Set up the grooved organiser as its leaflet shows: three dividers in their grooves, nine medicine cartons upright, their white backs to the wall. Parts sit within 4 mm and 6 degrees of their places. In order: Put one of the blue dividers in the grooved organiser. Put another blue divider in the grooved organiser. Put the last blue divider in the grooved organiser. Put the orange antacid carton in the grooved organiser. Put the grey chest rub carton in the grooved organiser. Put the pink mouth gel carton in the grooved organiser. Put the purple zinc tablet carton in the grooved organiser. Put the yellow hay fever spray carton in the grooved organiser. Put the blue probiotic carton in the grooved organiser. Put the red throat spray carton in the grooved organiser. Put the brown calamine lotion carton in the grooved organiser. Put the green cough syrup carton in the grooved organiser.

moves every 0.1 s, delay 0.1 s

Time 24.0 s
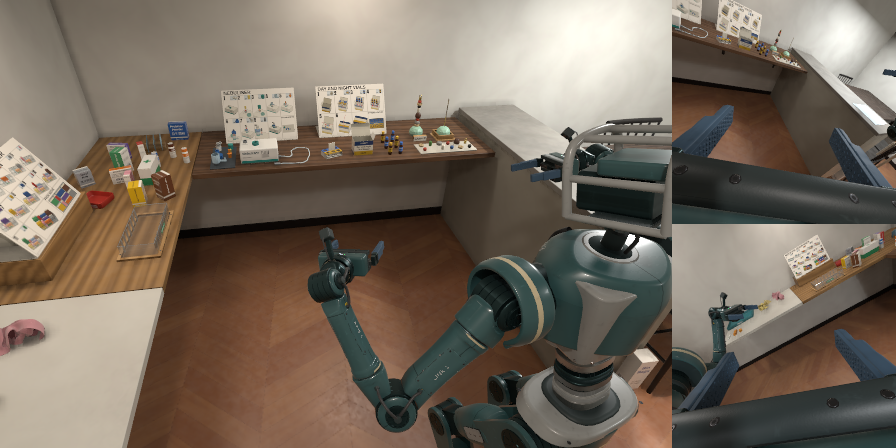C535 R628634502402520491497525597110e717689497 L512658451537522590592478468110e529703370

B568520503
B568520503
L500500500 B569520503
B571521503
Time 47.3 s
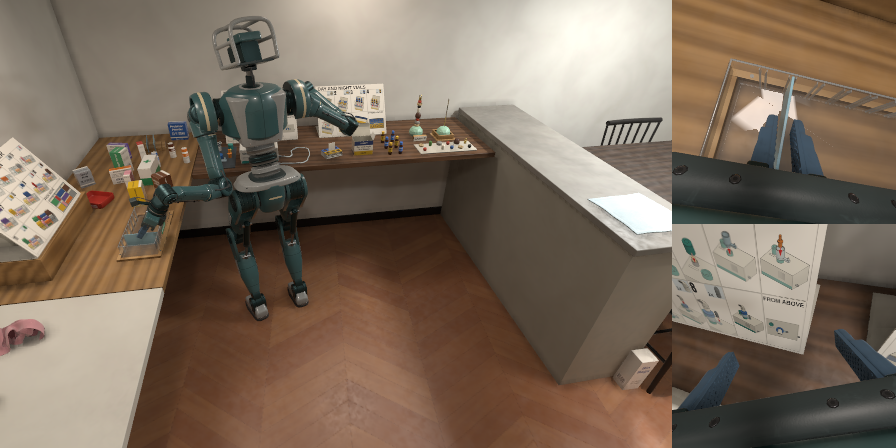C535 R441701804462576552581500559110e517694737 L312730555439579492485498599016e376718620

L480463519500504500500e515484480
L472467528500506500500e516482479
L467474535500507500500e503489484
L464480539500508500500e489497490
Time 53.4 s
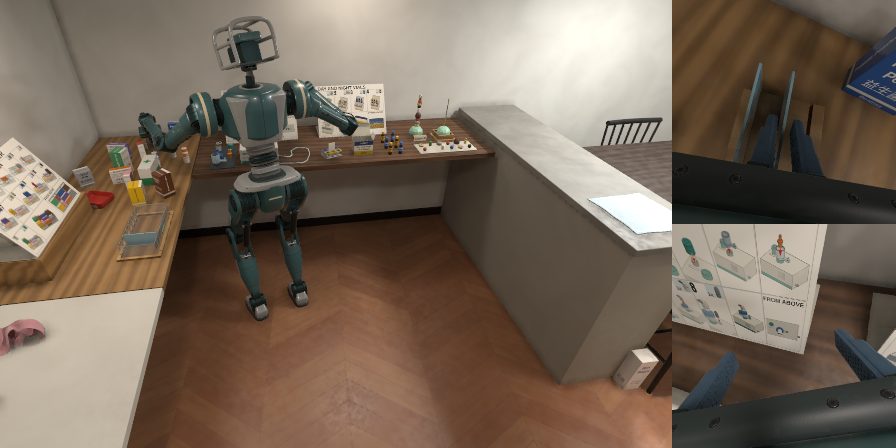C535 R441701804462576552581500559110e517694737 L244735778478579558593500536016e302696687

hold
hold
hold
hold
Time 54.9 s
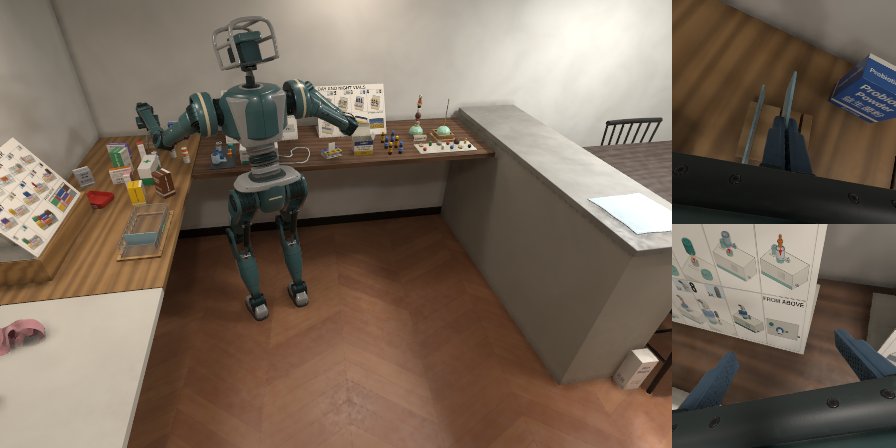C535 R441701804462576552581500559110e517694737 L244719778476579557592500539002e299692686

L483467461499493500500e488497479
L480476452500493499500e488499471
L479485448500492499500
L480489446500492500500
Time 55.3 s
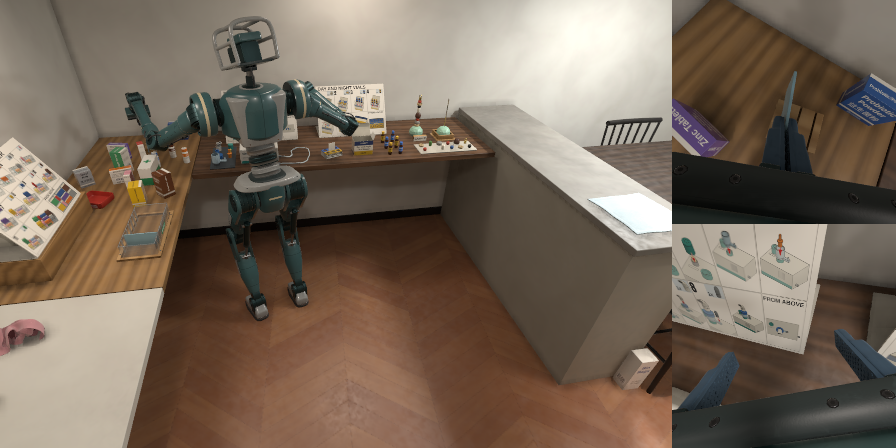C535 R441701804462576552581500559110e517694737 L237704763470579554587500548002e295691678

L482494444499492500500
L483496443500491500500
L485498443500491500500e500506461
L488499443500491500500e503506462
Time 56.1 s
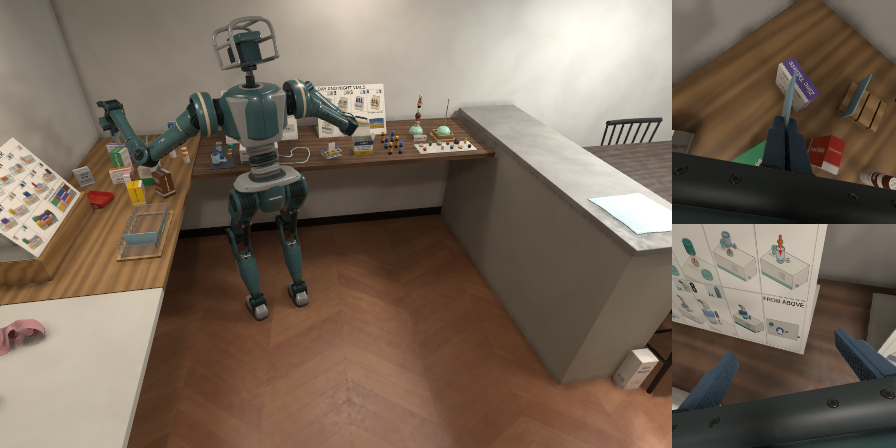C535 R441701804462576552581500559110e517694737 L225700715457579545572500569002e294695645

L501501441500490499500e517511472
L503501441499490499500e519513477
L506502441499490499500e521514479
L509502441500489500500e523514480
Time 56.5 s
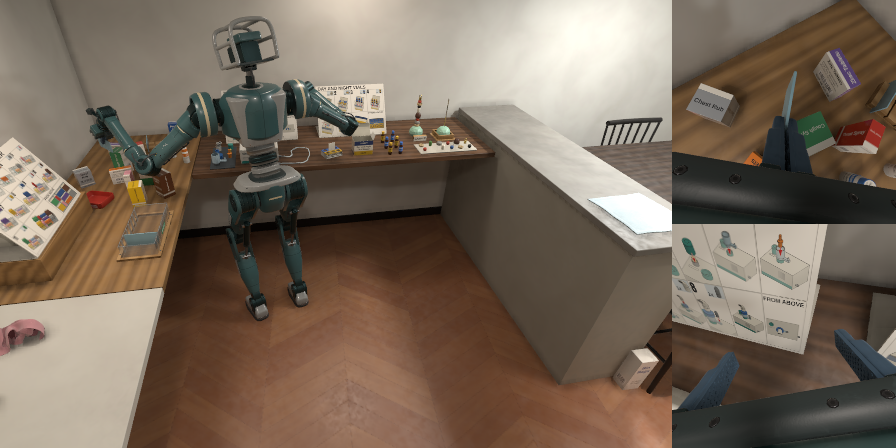C535 R441701804462576552581500559110e517694737 L225700691452579539562499579002e301699632

L512502441500489500500e524514482
L515502441499489499500e525513484
L517502443499490499500e525511483
L520502444500490499500e528507475
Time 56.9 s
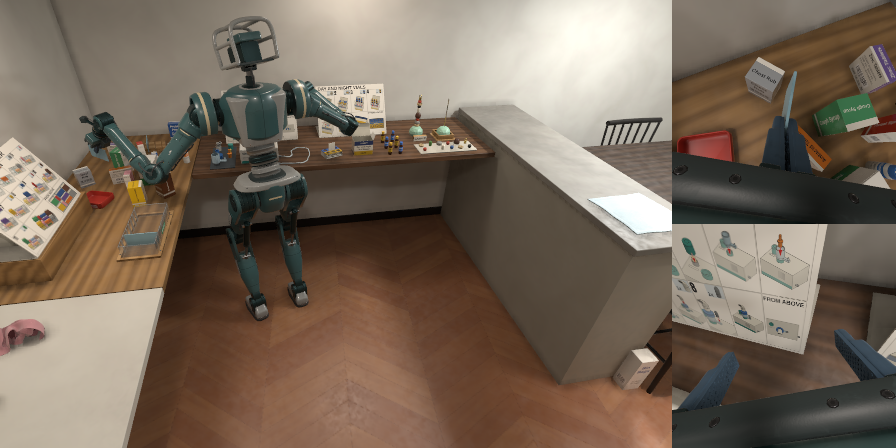C535 R441701804462576552581500559110e517694737 L229699666446578531549500587002e310705624

L523502445500490500500e530506475
L525502445500489500500e533504475
L527502447500490499500e535502476
L529502448500490499500
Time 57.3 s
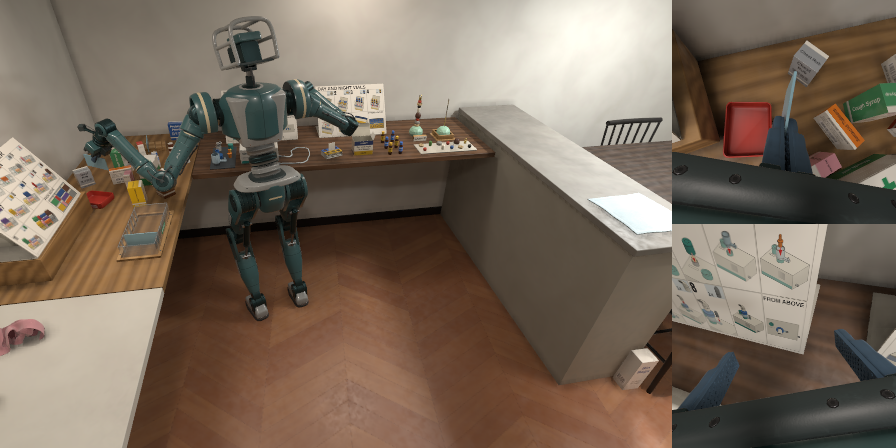C535 R441701804462576552581500559110e517694737 L238700643442578523536500593002e323707614

L532502449500490499500e532510494
L534502451500490500500e530512500
L535502452500490499500e530510499
L536502453500490499500e531507497
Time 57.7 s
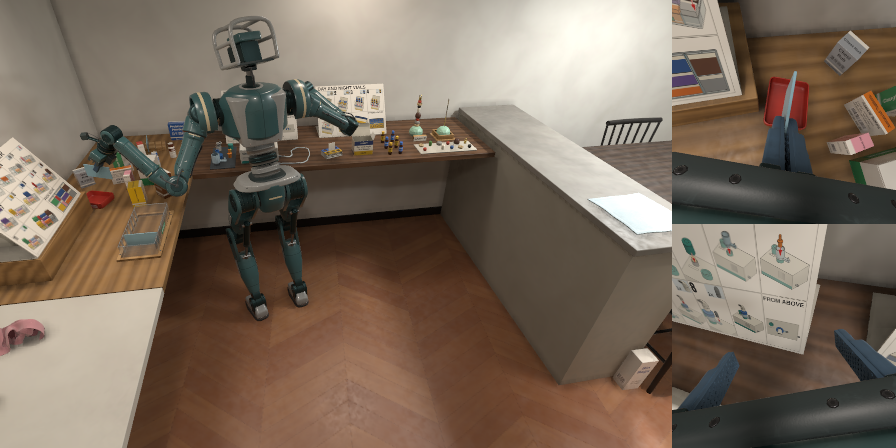C535 R441701804462576552581500559110e517694737 L251700622440578515523499597002e336710610

L538502454500491499500e532505497
L540502456500491500500e533504498
L540502457500491500500e532503500
L541502458500491499500e531502500
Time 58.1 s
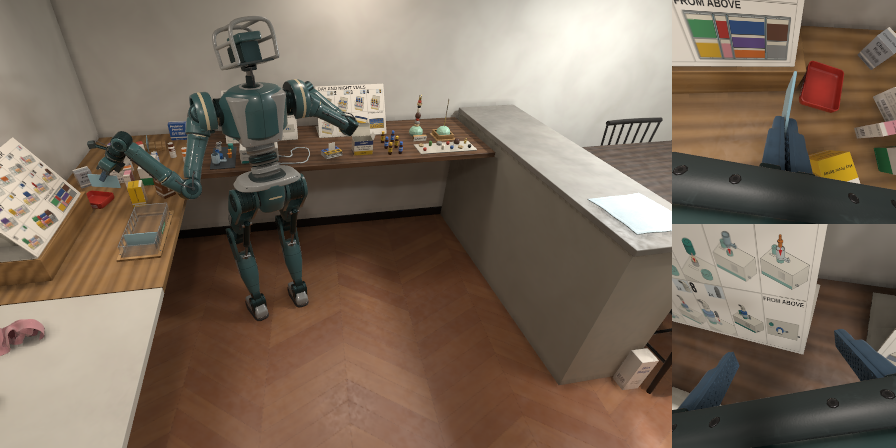C535 R441701804462576552581500559110e517694737 L267700602438578507509499600002e350713608

L542503460500492499500e530501501
L544504461500492500500e531501503
L545506462500492500500e531501505
L545508462500492500500e530500506
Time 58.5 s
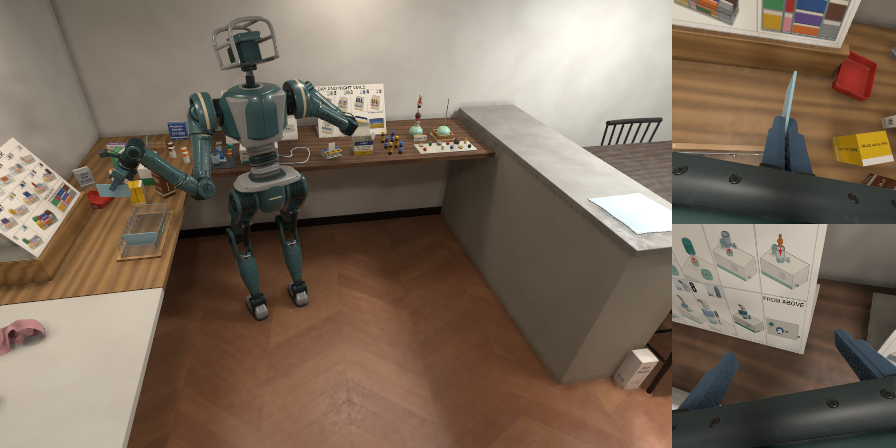C535 R441701804462576552581500559110e517694737 L284701585438578499497499600002e363713609

L544512464500493499500e529500509
L543517466500494499500e528500511
L537526472500495500500e522505517
L530533478e507512522
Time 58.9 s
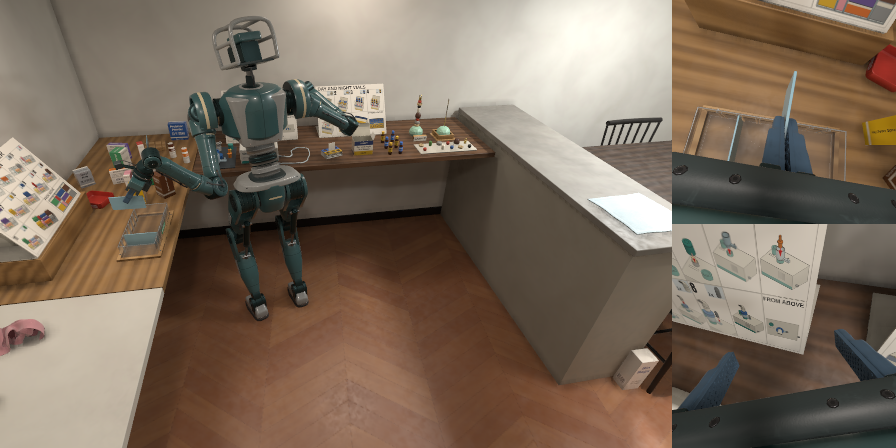C535 R441701804462576552581500559110e517694737 L305707568439579493486498599002e377714614

L517530488e497513521
L506522496e492511515
L501512500e494507508
Le497503503
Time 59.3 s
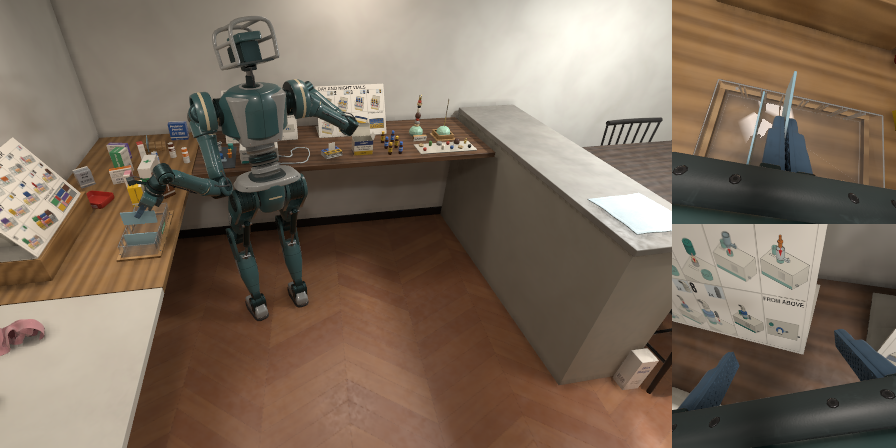C535 R441701804462576552581500559110e517694737 L311717563438578492485498599002e376718620

L499500500
L499500500
hold
L499500501
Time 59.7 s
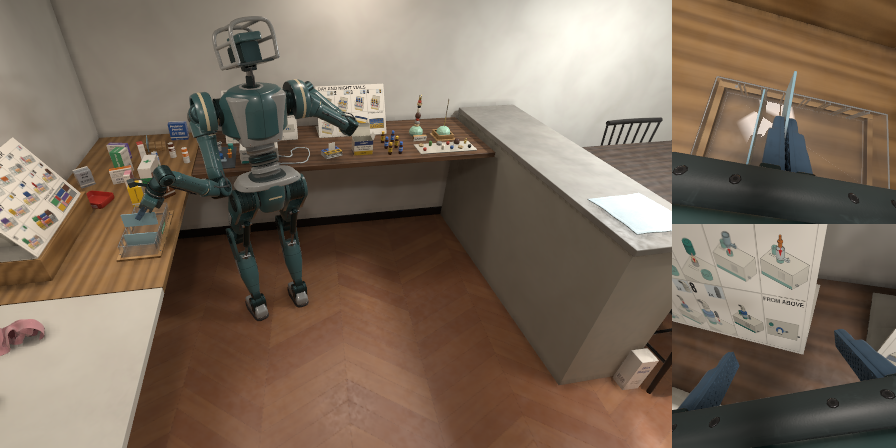C535 R441701804462576552581500559110e517694737 L311718563439579492485499599002e375719621

L499502501
L499505501
L500508500
L500509500e496504506
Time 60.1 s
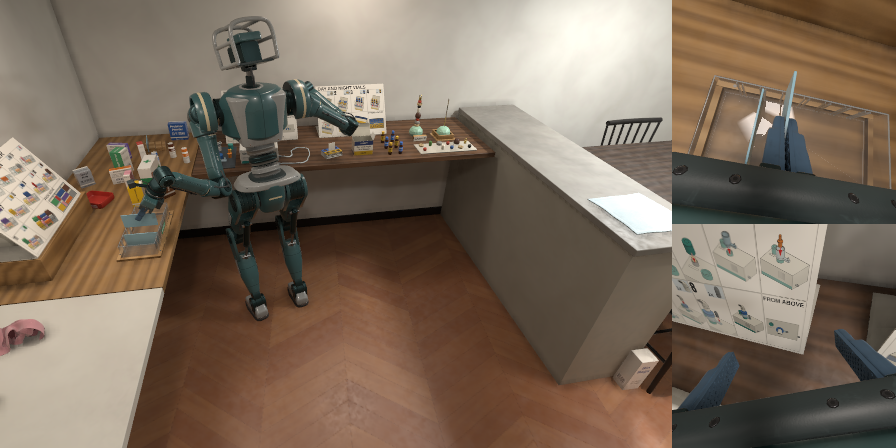C535 R441701804462576552581500559110e517694737 L310720564439578492485498599002e375719622

L500509500e493505507
L500507500e495504506
L500505500
hold
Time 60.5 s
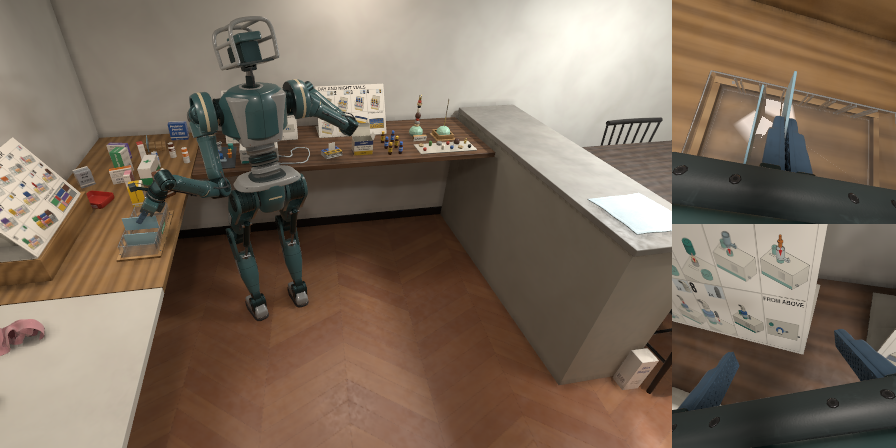C535 R441701804462576552581500559110e517694737 L310723564438578492485499599002e374720624

L500501500
hold
hold
L501506500499499499500
L501513500e495505510
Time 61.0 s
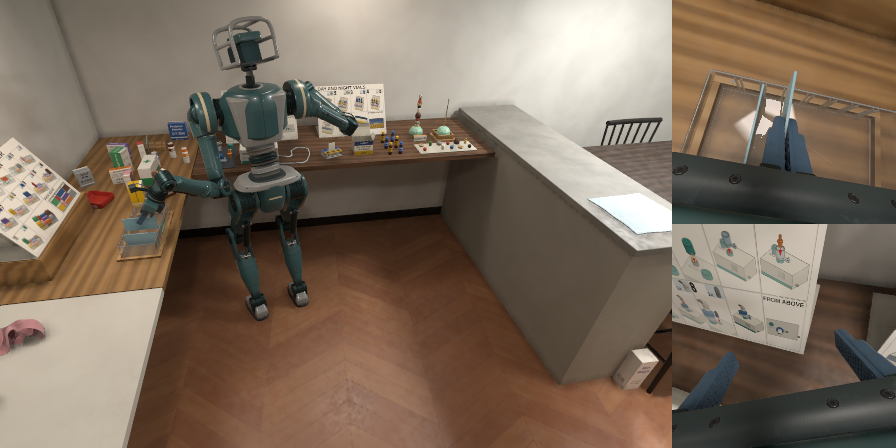C535 R441701804462576552581500559110e517694737 L310724563439578491485499599002e374721624

L501520500e492507513
L501523500e491507513
L501520500e494505511
L501515500e497503508
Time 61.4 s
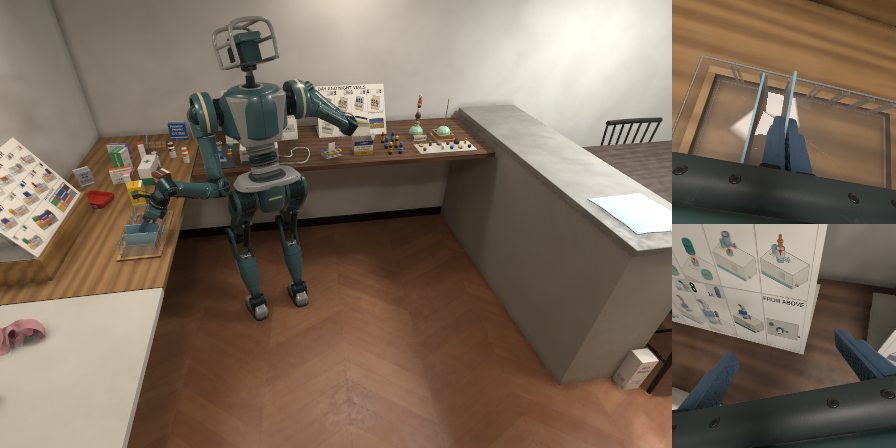C535 R441701804462576552581500559110e517694737 L310732564439579491484499599002e371723629

L501510500
L501507500
hold
hold
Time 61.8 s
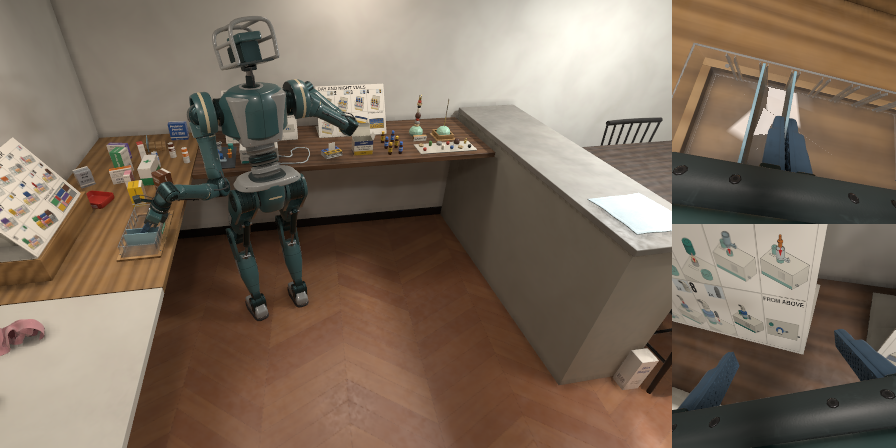C535 R441701804462576552581500559110e517694737 L311736563439578490484500599002e370724632

L500501500501500499511
hold
L500500500500500500500
hold
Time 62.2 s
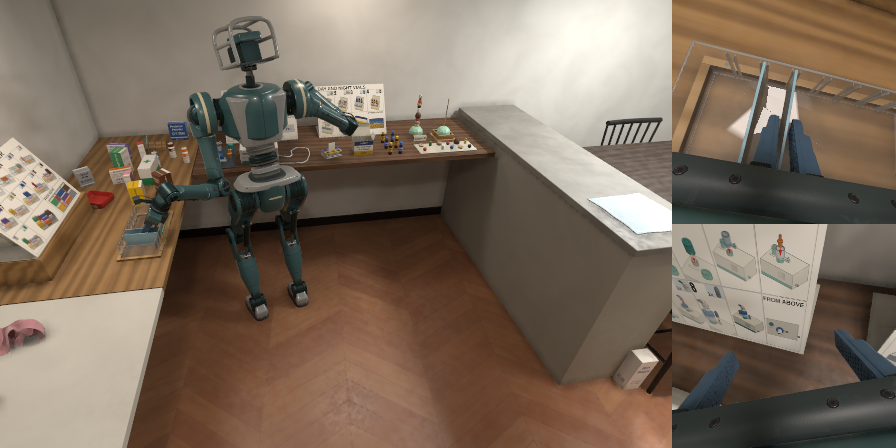C535 R441701804462576552581500559110e517694737 L311736563439579491484499599013e371724631

L500499500
L500497500
L500492500
L500484500
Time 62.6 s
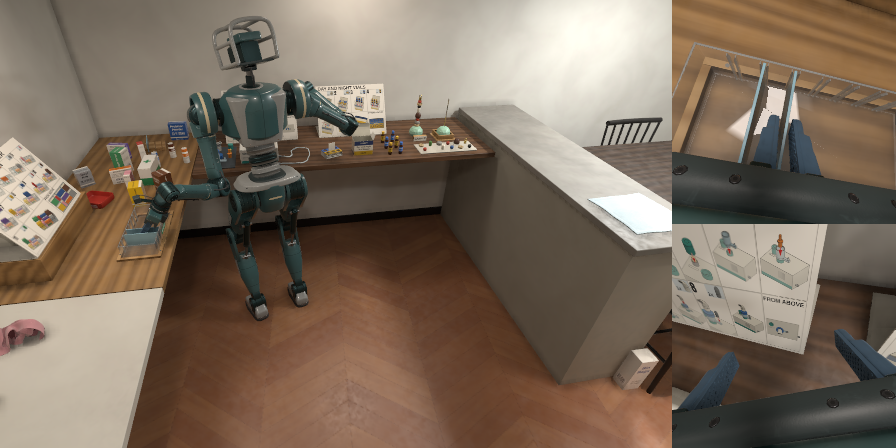C535 R441701804462576552581500559110e517694737 L311735563439579491484499599013e371724631

L498476501e506494487
L492467504500501500500e509491480
L485462510500503500500e514485473
L474462517500505500500e515481470
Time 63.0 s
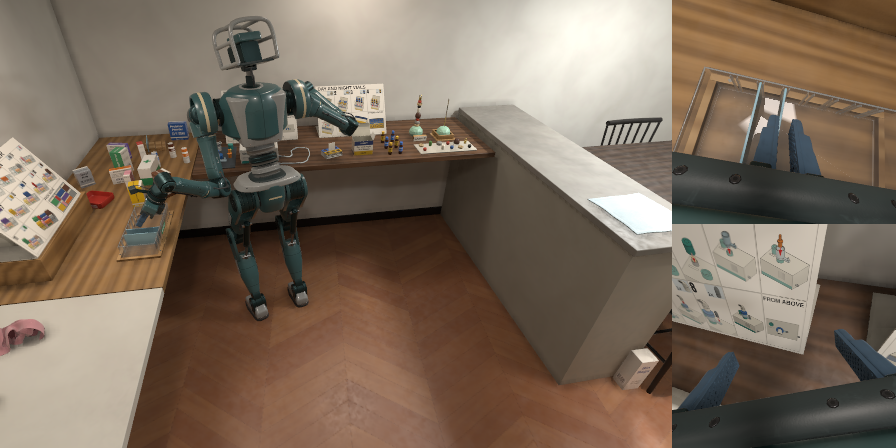C535 R441701804462576552581500559110e517694737 L309724565439579491485499599013e373721626

L466466523500507500500e513478467
L460473529500508500500e507479468
L459478532500508501500e492486475
L458483535501509501500
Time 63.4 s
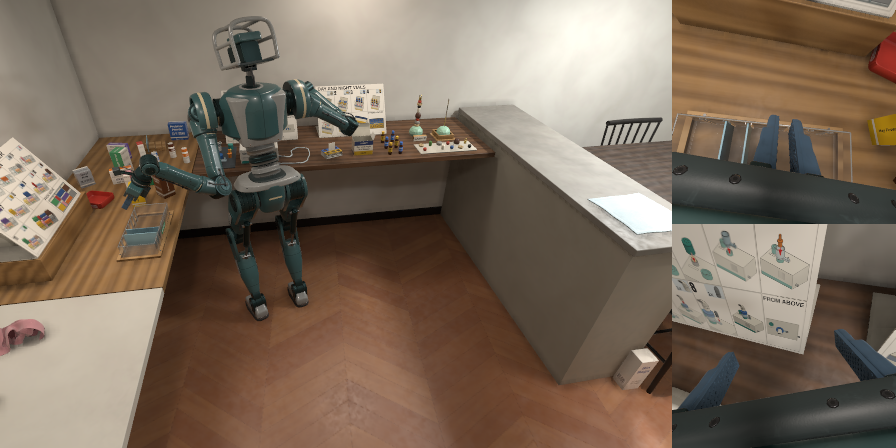C535 R441701804462576552581500559110e517694737 L294711575439579497495500600013e378713613

L459486537501509500500
L460489539500509500500
L462491541500509501500e467500494
L464493543500510501500e466501498
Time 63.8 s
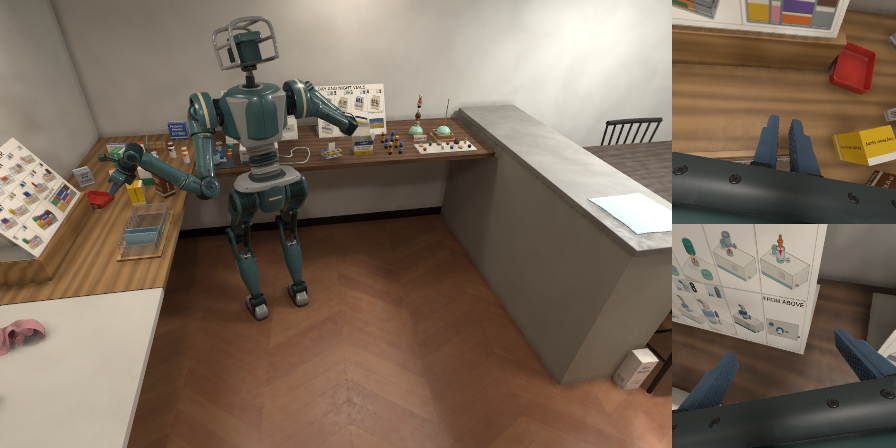C535 R441701804462576552581500559110e517694737 L278706591439579505507499600013e367711606

L465494545500510500500e467500498
L468496547500510500500e469498499
L471497548501510500500e471499501
L474498551501510500500e471499504
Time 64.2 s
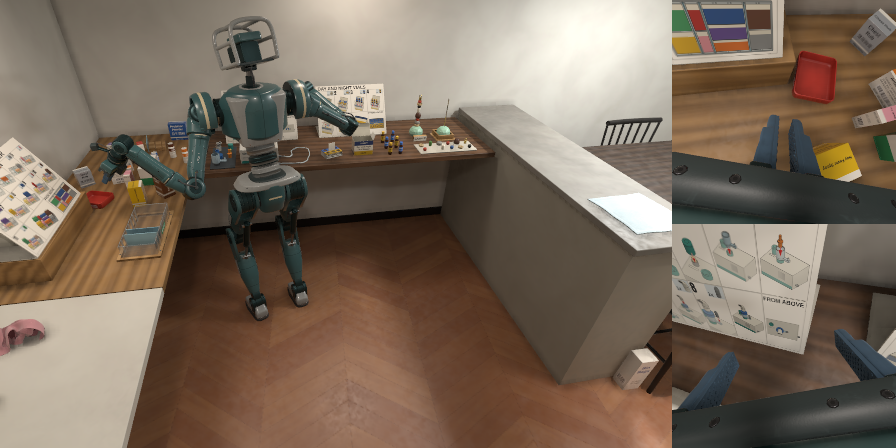C535 R441701804462576552581500559110e517694737 L264703611441579514522499598013e353711606

L478499552500510500500e473500505
L482499553500511500500e474500506
L485499554500511500500
L488499556501510500500
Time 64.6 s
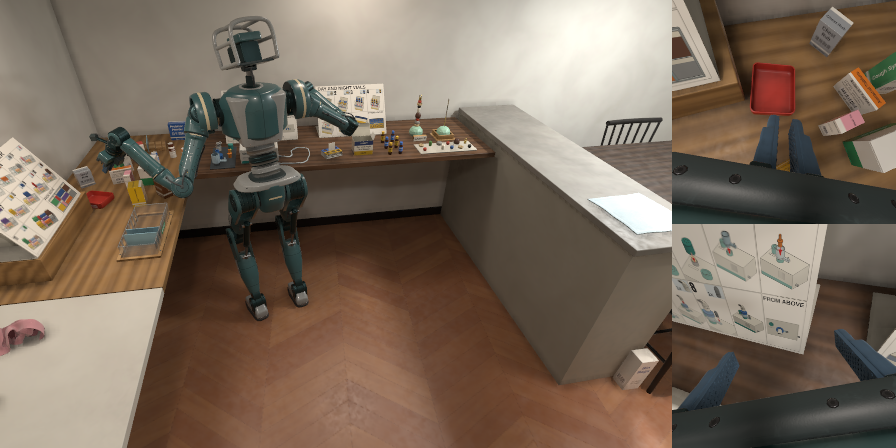C535 R441701804462576552581500559110e517694737 L254703636444580524538499592013e338710608

L491500556501510501500
L495500557500510501500
L499500557500510500500
L502499556500509500500
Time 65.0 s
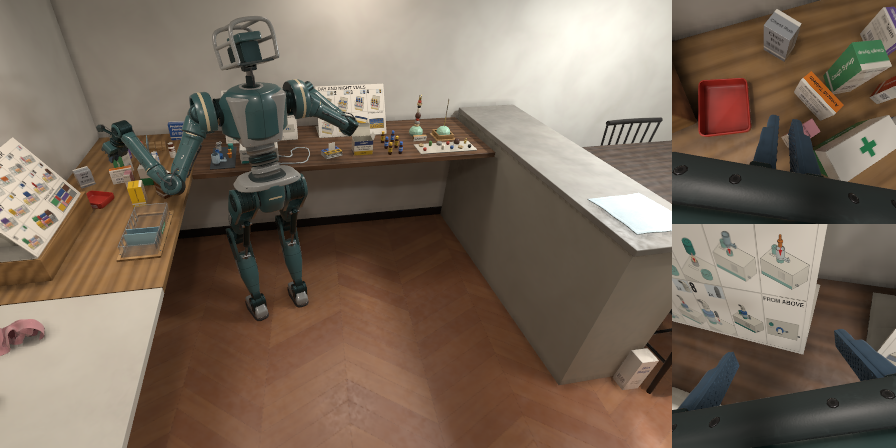C535 R441701804462576552581500559110e517694737 L252703657447579530549499587013e331709611

L505499556501509500500
L508500556501509500500e477497515
L510500555501509500500e477497517
L513499556500509500500e476495517
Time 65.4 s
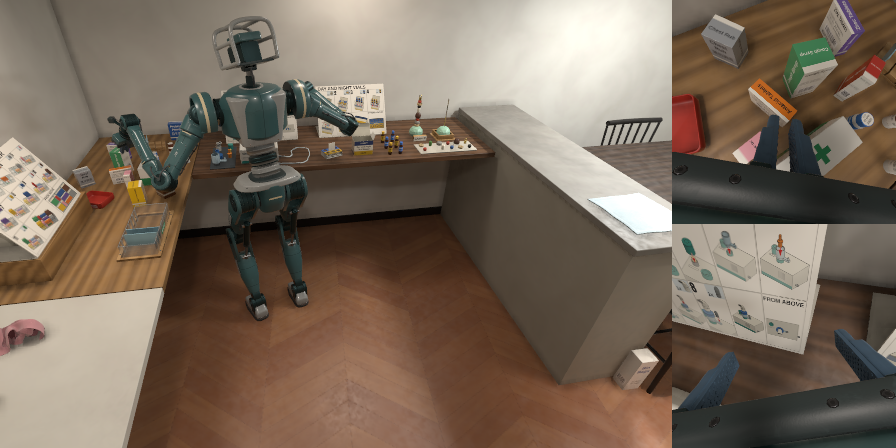C535 R441701804462576552581500559110e517694737 L255703680452579537560499580013e321707616

L515499555500508500500
L517500552501508500500
L516500547501507500500
L513500535501505499500
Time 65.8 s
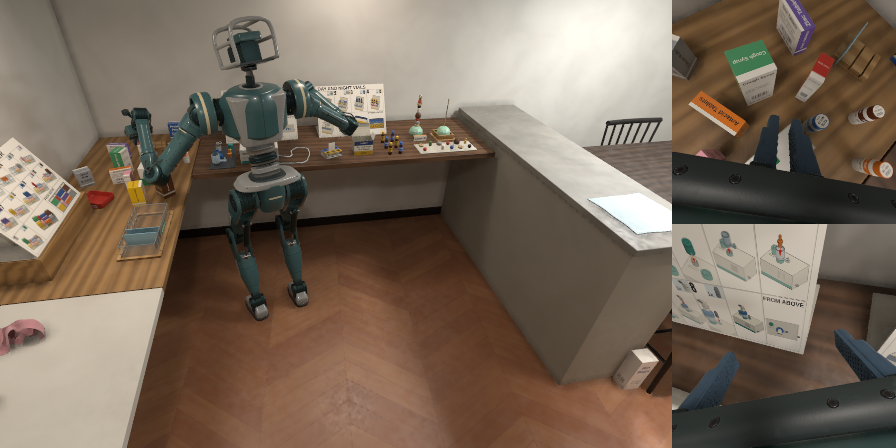C535 R441701804462576552581500559110e517694737 L263703705457579543570499572013e309704625

L509500522500503499500
L505500510
hold
L500500500
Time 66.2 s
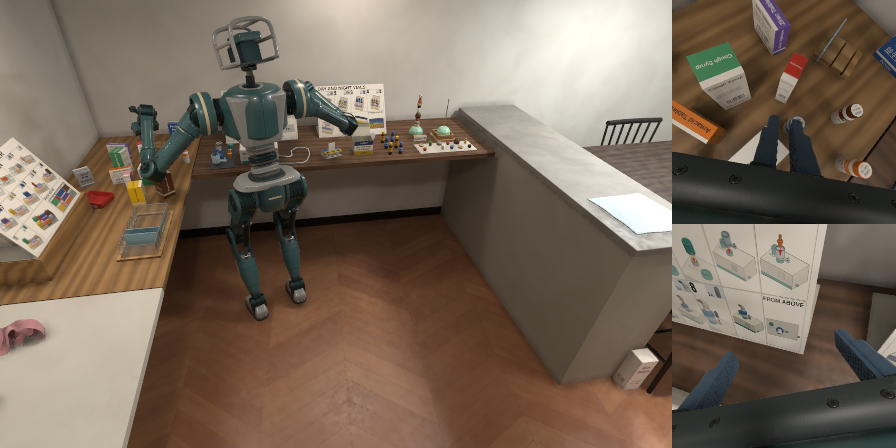C535 R441701804462576552581500559110e517694737 L265703711458580544571499570013e306702628

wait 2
B500505500
B501513499
B501521498
B502524497
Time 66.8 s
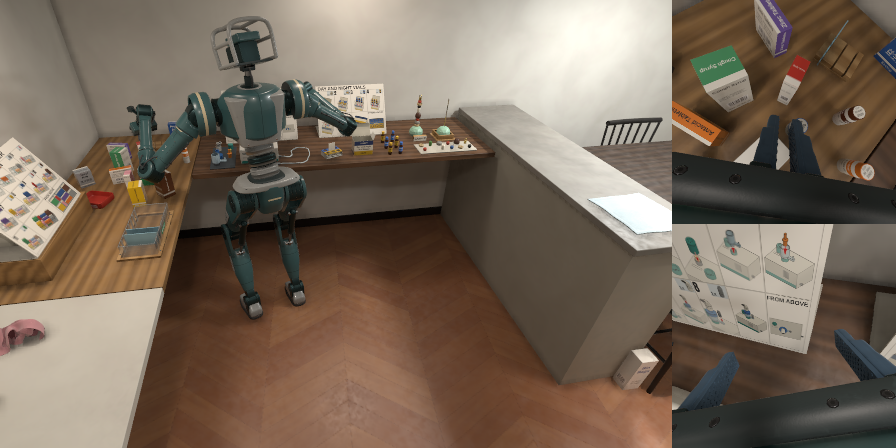C535 R439701803462576552581500559110e515694736 L262703710458580544572499570013e304703627

B502522498
B501515499
hold
hold
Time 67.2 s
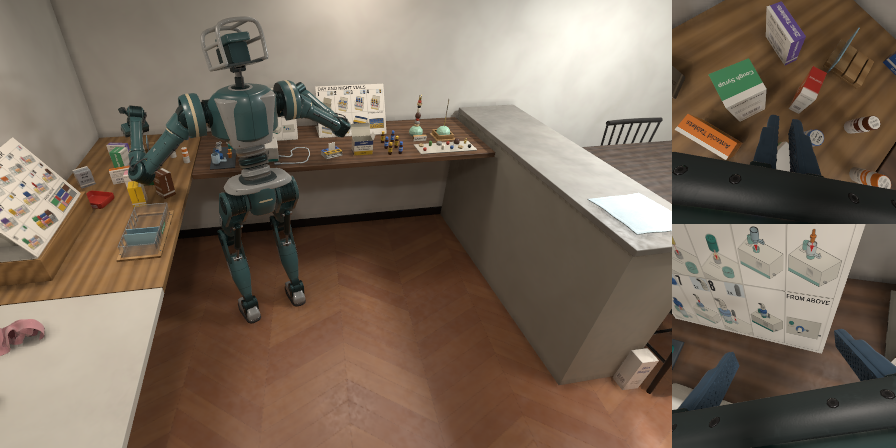C535 R431701799463576553581500558110e507694732 L254703707459580544572499569013e295703624

hold
hold
hold
hold
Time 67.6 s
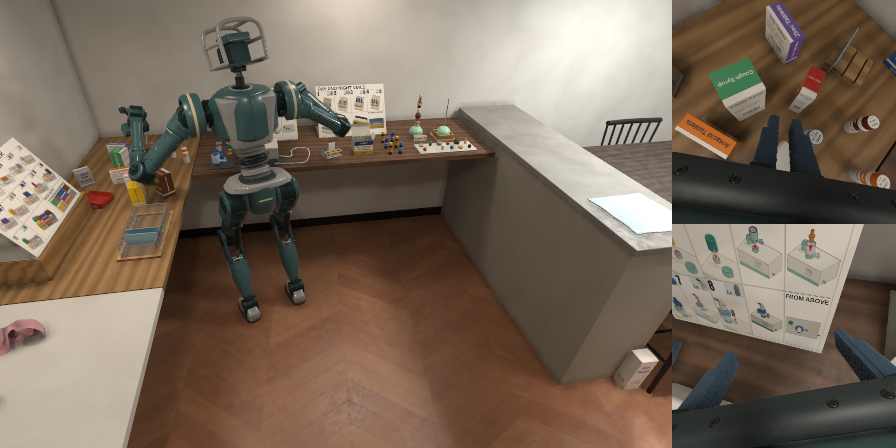C535 R432701799463576553581500558110e507694732 L255703707459580544572499569013e295703624

hold
L497501505500501500503
L493503513500502500500
L487506524500504500500
L481508534500506500500
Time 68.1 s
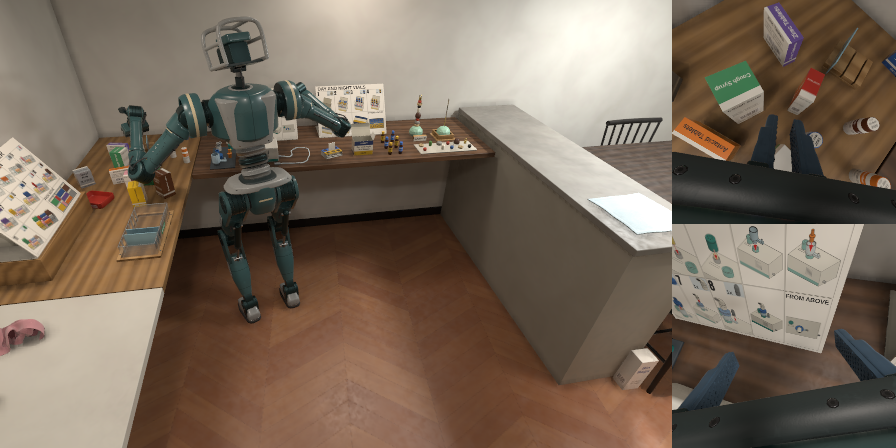C535 R432701799463576553581500558110e507694732 L254704710459580545573499568016e294702626

L478510541500508500500e484494529
L478511545500509500500e487497534
L480512547501509500500e489497537
L481513547501510500500e491497539
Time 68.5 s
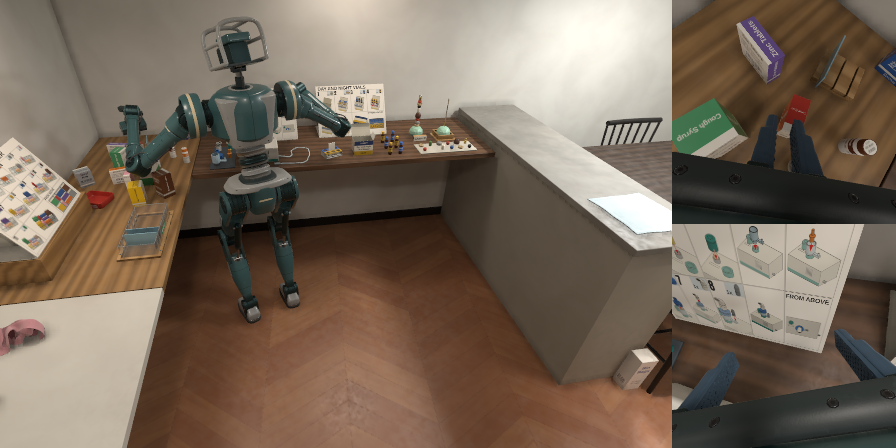C535 R432701799463576553581500558110e507694732 L246708726465580548580499561016e288699637

L482514547500510500500e494497541
L484514548500510500500e497496543
L488516549501510501500e500496544
L492517549501510501500e502495544
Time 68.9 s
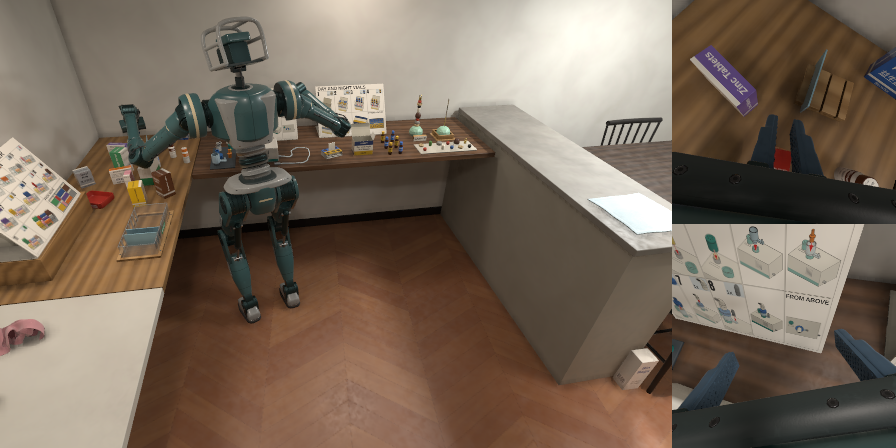C535 R432701799463576553581500558110e507694732 L238714746472580552587498549016e285698655

L496518547500509500500
L500517542500507500500
L503514531501505500500
L503510520501503501500
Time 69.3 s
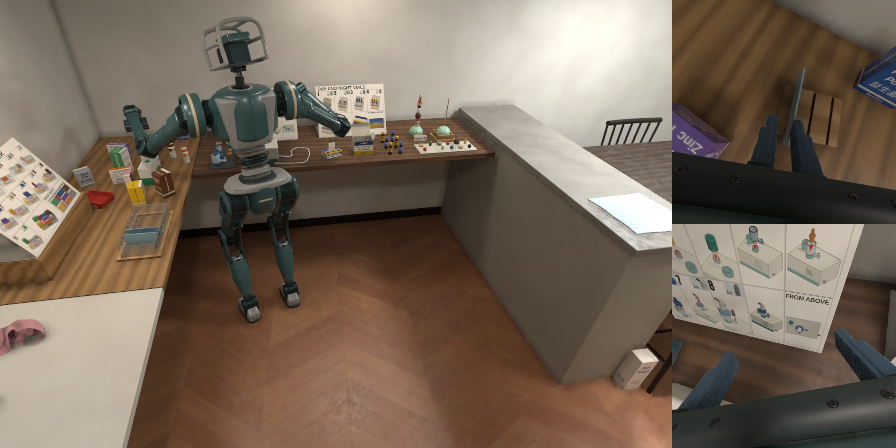C535 R432701799463576553581500558110e507694732 L236721765479581555593498538016e286695672

L502505509
L501501503
hold
hold
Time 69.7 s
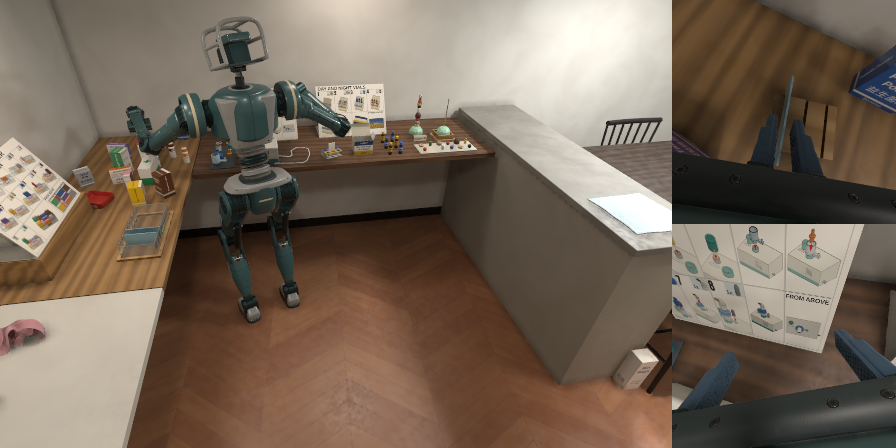C535 R432701799463576553581500558110e507694732 L237724770480580557594499535016e287694676

L501504502499500500500
L501509505
L500516508499500501500
L499520509
L498520508
